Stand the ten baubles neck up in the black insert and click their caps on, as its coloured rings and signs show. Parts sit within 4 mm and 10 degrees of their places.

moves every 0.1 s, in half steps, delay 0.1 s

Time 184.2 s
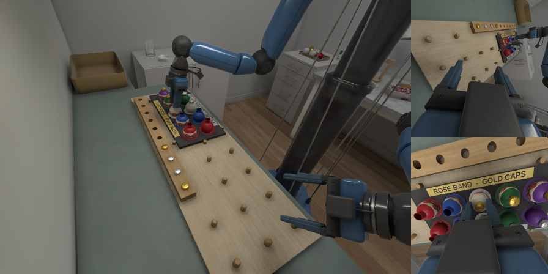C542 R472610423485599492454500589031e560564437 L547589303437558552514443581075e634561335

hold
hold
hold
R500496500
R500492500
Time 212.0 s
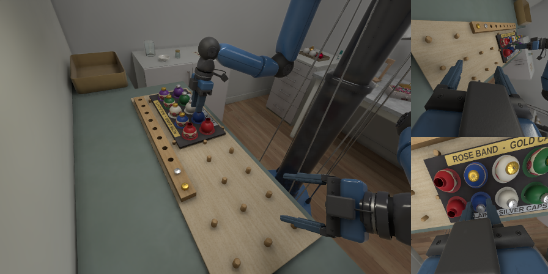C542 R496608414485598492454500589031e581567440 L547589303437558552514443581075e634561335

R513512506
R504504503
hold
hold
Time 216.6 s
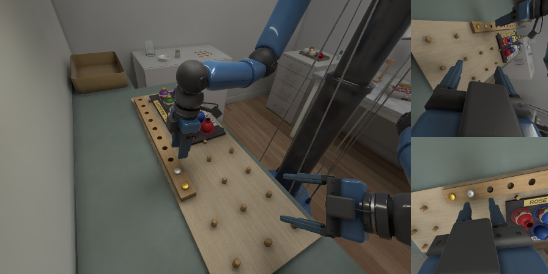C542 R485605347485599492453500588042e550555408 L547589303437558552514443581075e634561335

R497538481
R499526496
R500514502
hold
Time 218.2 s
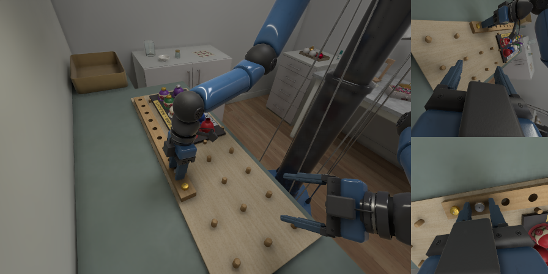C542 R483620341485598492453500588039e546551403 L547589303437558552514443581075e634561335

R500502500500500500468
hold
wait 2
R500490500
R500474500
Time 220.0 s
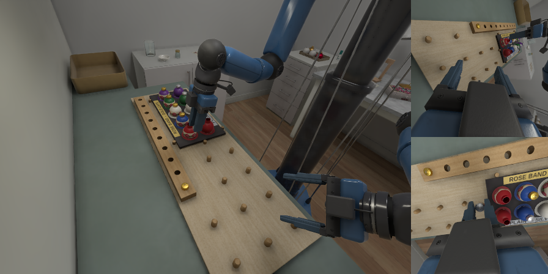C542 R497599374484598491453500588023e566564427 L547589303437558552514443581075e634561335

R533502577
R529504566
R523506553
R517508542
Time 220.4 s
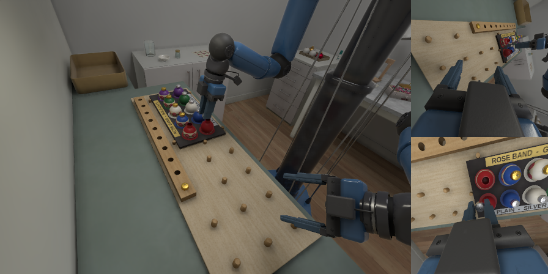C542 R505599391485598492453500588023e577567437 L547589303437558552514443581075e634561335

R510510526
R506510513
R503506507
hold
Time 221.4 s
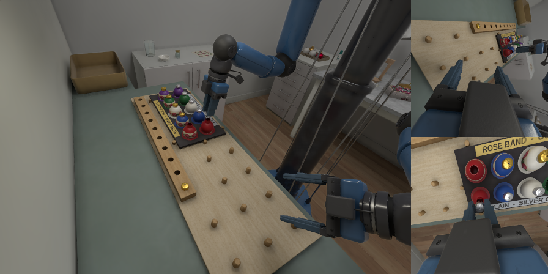C542 R508602398485598492453500588023e583567441 L547589303437558552514443581075e634561335

R500510500
R500512500
R500516500
R500518500
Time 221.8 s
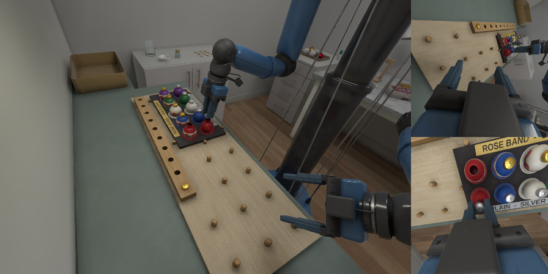C542 R507605398485599492453500588023e583567441 L547589303437558552514443581075e634561335

R502518500
R500516500
R500512500
R500506500
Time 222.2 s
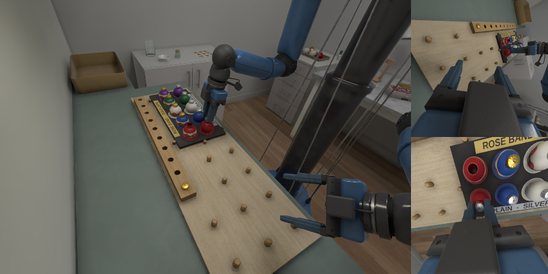C542 R507609398485599492453500588023e584567442 L547589303437558552514443581075e634561335

hold
hold
R500502500
R500504500500500500510
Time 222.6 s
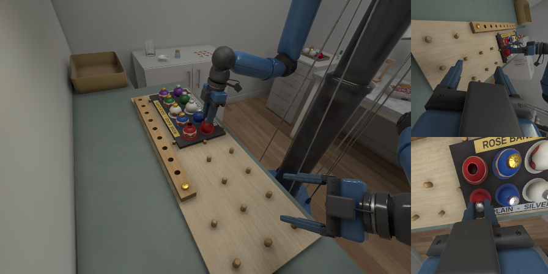C542 R507610398485599492453500588023e585567442 L547589303437558552514443581075e634561335

R500502500500500500508
hold
hold
hold
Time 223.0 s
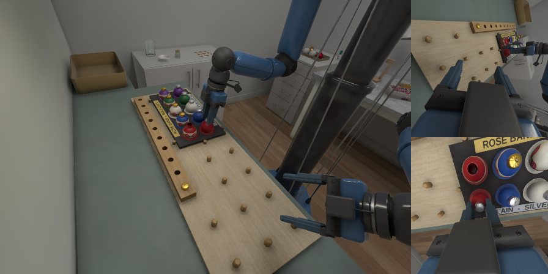C542 R507610398485599492453500588031e585567442 L547589303437558552514443581075e634561335

hold
R500498500
R492488497
R485480491
R489486494
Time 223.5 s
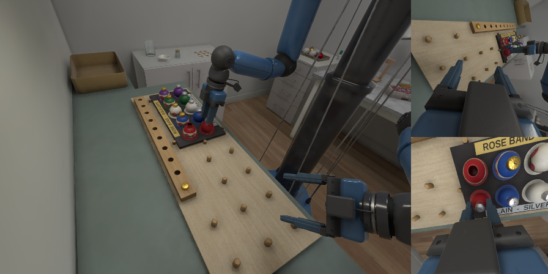C542 R506608397485598492453500588031e584567441 L547589303437558552514443581075e634561335

R496496499
hold
hold
R500500500500500500483
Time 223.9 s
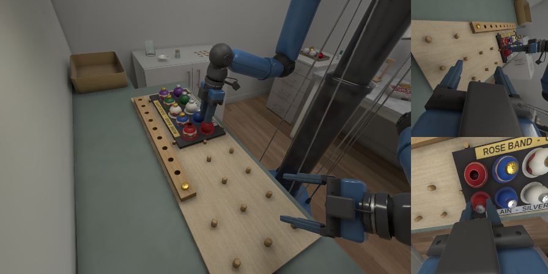C542 R505607397485599492453500588031e582567440 L547589303437558552514443581075e634561335

hold
hold
hold
hold
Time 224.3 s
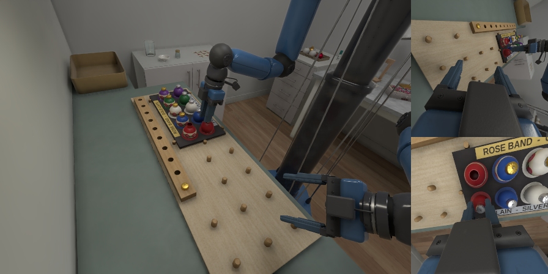C542 R505608397485599492453500588019e582567440 L547589303437558552514443581075e634561335

hold
hold
R502506500
R500512500
R500516500
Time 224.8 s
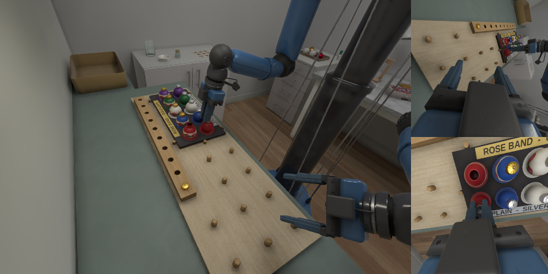C542 R505608396485598492453500588014e582567440 L547589303437558552514443581075e634561335

R502524500
R502526502
R502528502
R500528502
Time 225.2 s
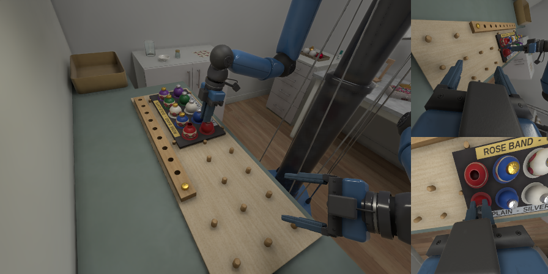C542 R505608396484598492453500588014e582567440 L547588303437558552514443581075e634561335

R500526502
R500518502
R502508502
R502500502
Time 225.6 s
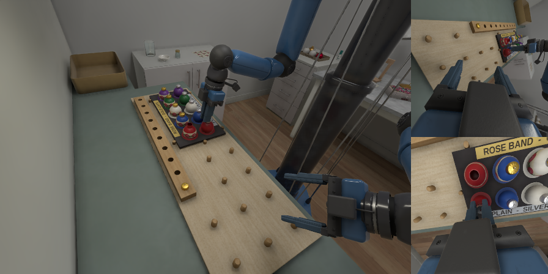C542 R505608396484598492453500588014e582567440 L547589303437558552514443581075e634561335

R500496500500500500517
R500496500
hold
hold
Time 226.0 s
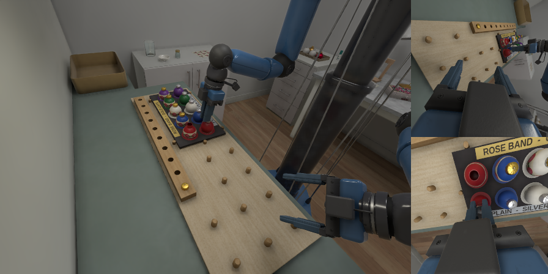C542 R505608397485599492453500588014e582567440 L547589303437558552514443581075e634561335

hold
hold
R502502500
R510510504
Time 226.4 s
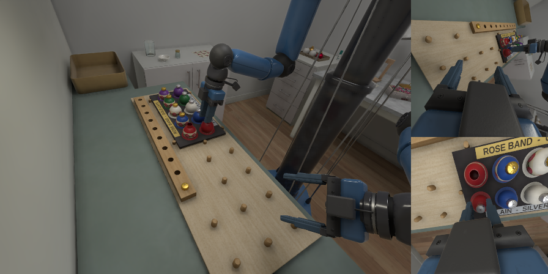C542 R505608397485598492453500588031e582567440 L547589303437558552514443581075e634561335

R515516509
R513512506
R506506503
hold
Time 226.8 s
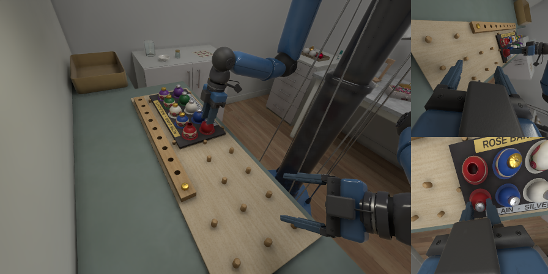C542 R508610398485598492453500588031e585567442 L547589303437558552514443581075e634561335

hold
R500500500500500500469
hold
hold
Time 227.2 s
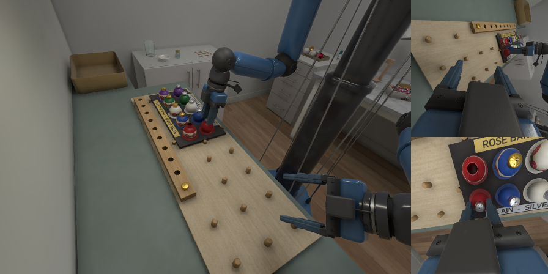C542 R508611398485598492453500588031e585567442 L547589303437558552514443581075e634561335

R500498500
hold
hold
hold
R500496500
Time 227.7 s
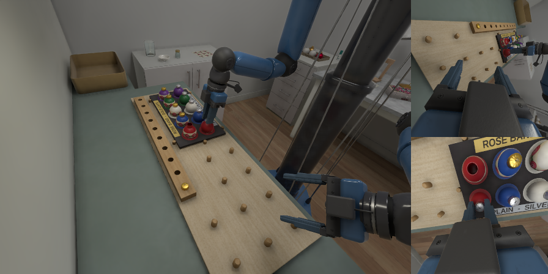C542 R507610398485598492453500588023e585567442 L547589303437558552514443581075e634561335

R500492500
R500488500
R500486500
R500490500
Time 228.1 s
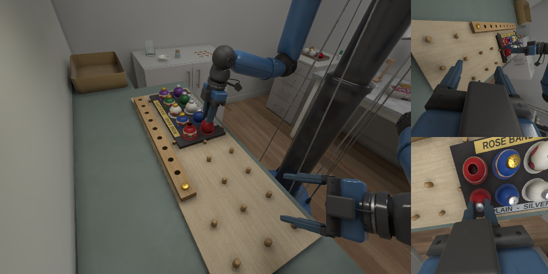C542 R507608398484598492453500588023e584567442 L547589303437558552514443581075e634561335

hold
hold
R500510500
R502518500
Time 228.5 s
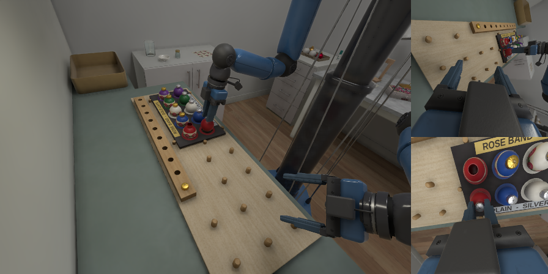C542 R507608398484598492453500588023e584567442 L547589303437558552514443581075e634561335

R502514500
R500506500500500500519
hold
hold
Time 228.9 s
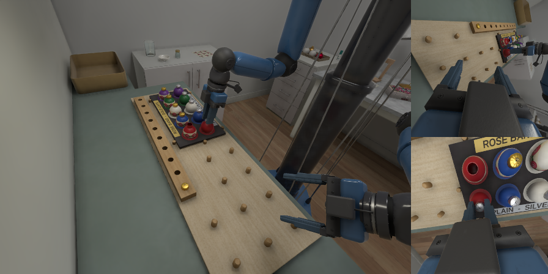C542 R508611398485598492453500588023e585567442 L547589303437558552514443581075e634561335

hold
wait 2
R500498500
R500486500
R500474498
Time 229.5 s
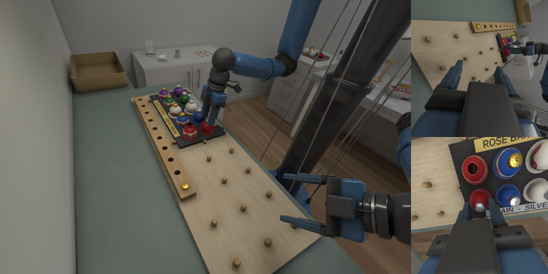C542 R508611398485599492453500588042e585567442 L547589303437558552514443581075e634561335

R496466485
R491464468
R486474441
R480488417
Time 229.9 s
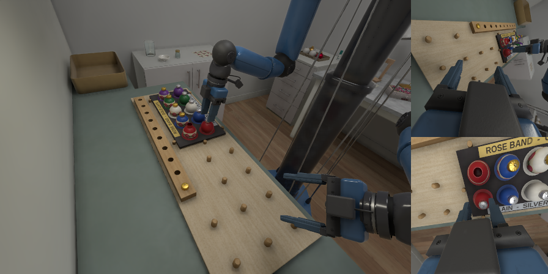C542 R507604394485598492453500588042e581567440 L547589303437558552514443581075e634561335

R476496406
R476500405
R478500405498500500500
R478500405
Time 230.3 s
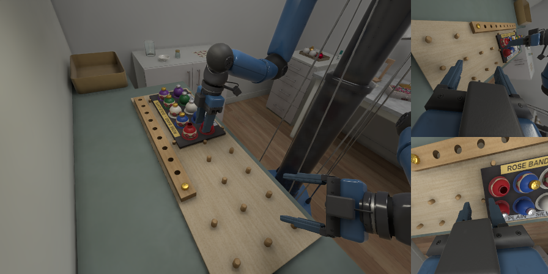C542 R502602374485599493453499588042e569565429 L547589303437558552514443581075e634561335

R476500405
R476500405
R478500405
R478504405
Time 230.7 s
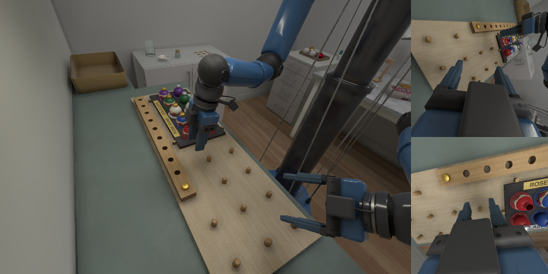C542 R496603353485599492453500588042e558560415 L547589303437558552514443581075e634561335

R477512411
R479522419
R486534441
R492542464
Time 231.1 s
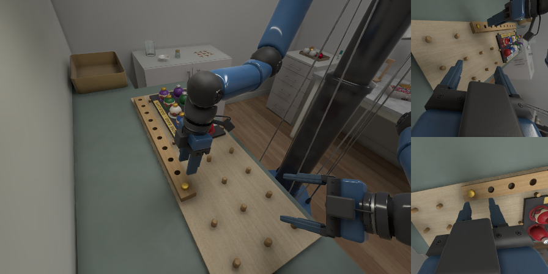C542 R492606333485599492453500588042e550551400 L547589303437558552514443581075e634561335

R497536483
R499524496
R498512502
R500504502
